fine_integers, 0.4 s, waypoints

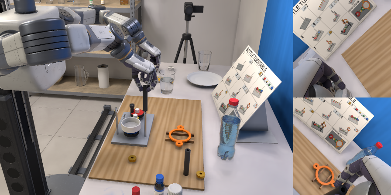R 490 -71 235, 3 2 -100, 98 21 3, 9, tips 16 37 124, 24 60 125, 6 60 125, -10 43 56, -22 41 51. L 470 308 153, 0 0 -100, -99 14 0, 14, tips 15 -26 124, 15 -68 126, 6 -43 74, -9 -40 66, -21 -39 59. Camera 632 -1004 689, -13 88 -46, 99 14 0
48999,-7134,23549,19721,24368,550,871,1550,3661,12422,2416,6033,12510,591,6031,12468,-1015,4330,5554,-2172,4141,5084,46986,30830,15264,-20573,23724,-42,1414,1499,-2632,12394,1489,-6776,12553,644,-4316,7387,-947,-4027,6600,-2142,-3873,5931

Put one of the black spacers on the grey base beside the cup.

48950,-7126,22491,19723,24368,545,0,1563,4861,12016,2289,5410,12319,558,5470,12291,-1044,4278,5563,-2115,4113,5111,46954,30827,15264,-20574,23724,-44,1444,1509,-2703,12395,1472,-6749,12550,632,-4339,7332,-951,-4008,6573,-2125,-3873,5937
